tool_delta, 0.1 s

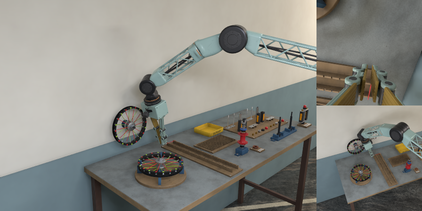R 19 668 1626, 20 96 17, -69 1 72, 10. Base. Camera 733, 0 28 96, 100 0 0

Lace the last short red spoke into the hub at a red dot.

R496512508499501502501 B500500500
